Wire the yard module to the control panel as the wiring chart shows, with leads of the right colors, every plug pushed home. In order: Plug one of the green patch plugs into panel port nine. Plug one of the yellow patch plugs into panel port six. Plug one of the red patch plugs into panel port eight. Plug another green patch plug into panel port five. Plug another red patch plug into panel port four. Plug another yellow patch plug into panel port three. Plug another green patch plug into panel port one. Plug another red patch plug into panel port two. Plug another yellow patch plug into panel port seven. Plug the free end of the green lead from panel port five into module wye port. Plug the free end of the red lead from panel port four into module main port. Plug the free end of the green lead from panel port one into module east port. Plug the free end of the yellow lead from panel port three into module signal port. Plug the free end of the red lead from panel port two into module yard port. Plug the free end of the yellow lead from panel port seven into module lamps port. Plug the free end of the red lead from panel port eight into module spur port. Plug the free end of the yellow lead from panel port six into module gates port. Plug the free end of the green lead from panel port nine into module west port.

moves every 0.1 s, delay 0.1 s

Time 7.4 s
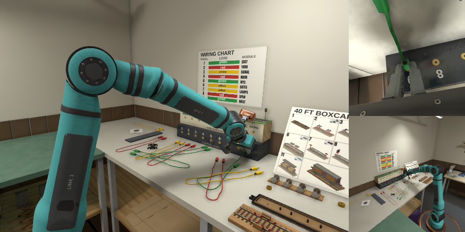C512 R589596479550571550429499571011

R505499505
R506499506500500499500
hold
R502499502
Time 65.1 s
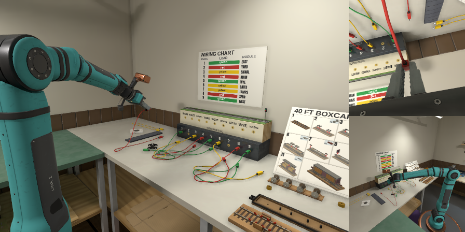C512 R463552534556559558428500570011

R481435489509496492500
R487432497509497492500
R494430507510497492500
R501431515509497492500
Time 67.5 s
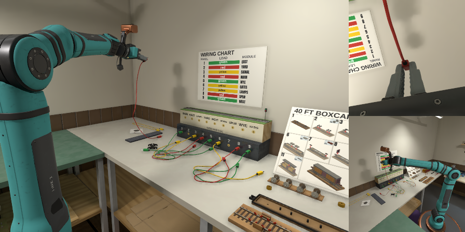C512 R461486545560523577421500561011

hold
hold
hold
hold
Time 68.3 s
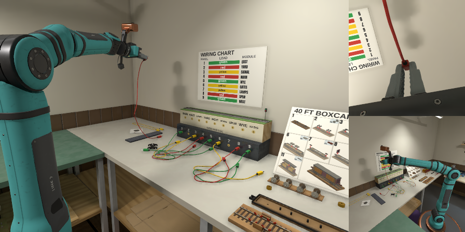C512 R462483546558522578420500560011

R523447528505487497500
R525443529506486497500
R525443527506486497500
R525444524507486497500
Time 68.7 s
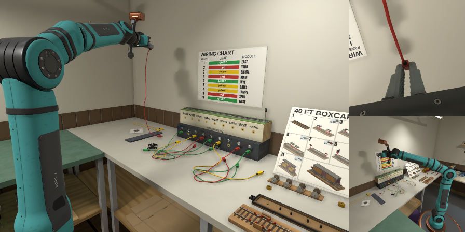C512 R470466556546517587412500547011

R527444512506488498500
R530443499505491498500
R533446482503494499500
R534451468
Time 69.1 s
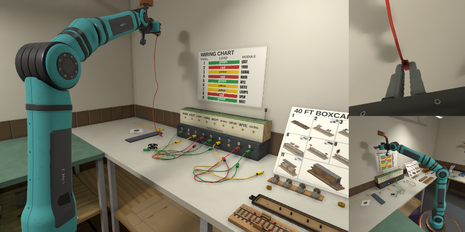C512 R480447563533511594406500533011

R538461459501502500500
R541469453501506499500
R545478451500510500500
R548485449500513500500
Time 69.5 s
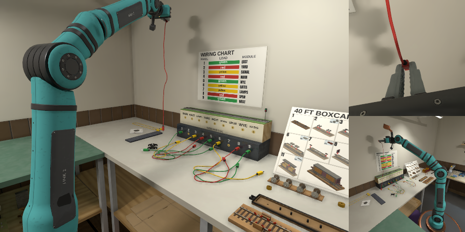C512 R494432550533509594406500533011

R549491449500515500500
R549495448500515500500
R549499448500514500500
R550502448500513500500
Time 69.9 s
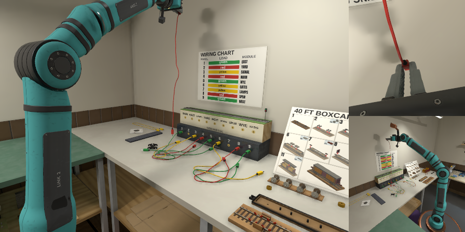C512 R511428532547509588412499547011

R549505447499514499500
R548508446499515500500
R546513446499515500500
R543518446500514500500
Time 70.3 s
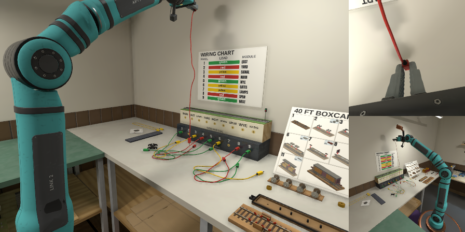C512 R529429513560509579420500561011

R535529449500511500500
R525539452
R508549457498503502500
R493554460495501504500
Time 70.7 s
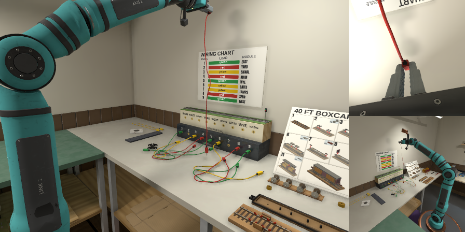C512 R543439495570508571429500570011

R478555465493500506500
R468553468493500507500
R462552471492500508500
R460552472492500508500
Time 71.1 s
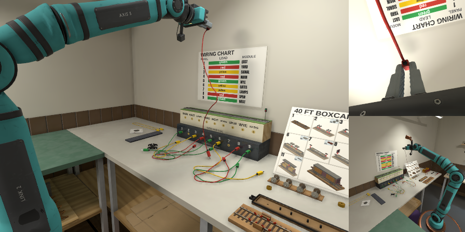C512 R538458482570516570429500571011

R460552473492500508500
R460552473493500507500
R459552476493500507500
R459553479493500507500
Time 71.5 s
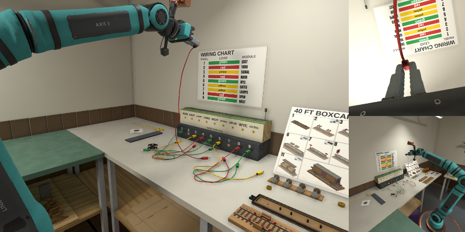C512 R523477472568528568430500571011

R459554486492500508500
R458555494492500509500
R461554508491500509500
R466552521491500509500
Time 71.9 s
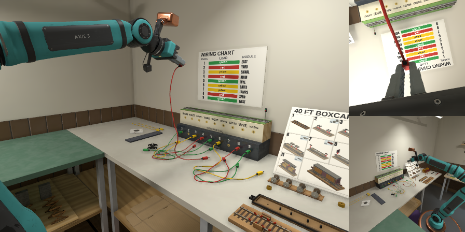C512 R508497467565540564430500571011

R477553532492500508500
R487555537494500507500
R498555539495499505500
R505555538496499504500
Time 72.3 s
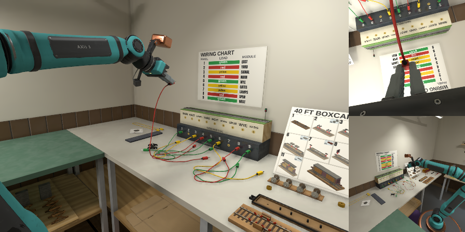C512 R499517476561552559430500572011

R511555537497499504500
R514555536498500503500
R516554535498500503500
R517554535497500503500
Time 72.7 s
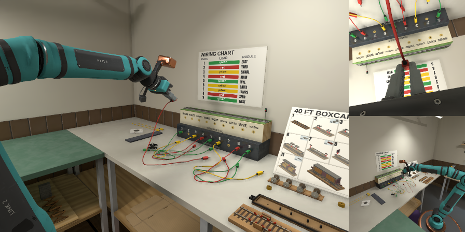C512 R502537491558558557430500571011

R516553537497500503500
R515553539497500503500
R513551541497500503500
R511550543497500503500
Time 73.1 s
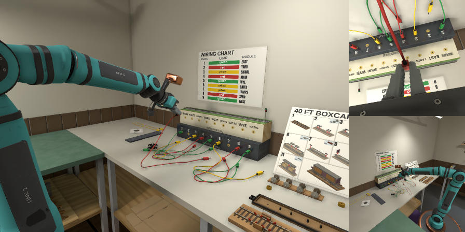C512 R508557504556562555430500571011

R510548544497500503500
R509548546498500503500
R508546547498500503500
R508545547498500503500
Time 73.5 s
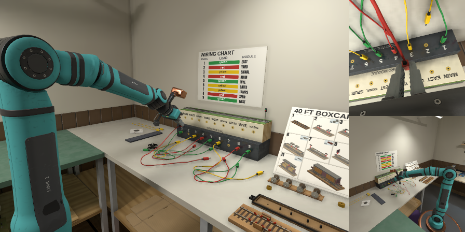C512 R513575520553567552430500571011

R509542547497500503500
R510537547
R508527541499500502500
R506516532
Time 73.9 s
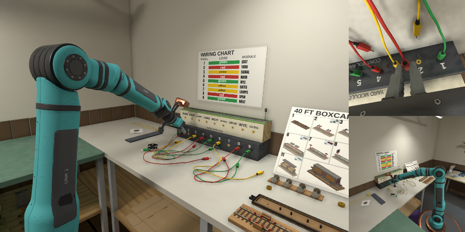C512 R516591538551570550430500572011

R503506518500499500500
hold
hold
hold
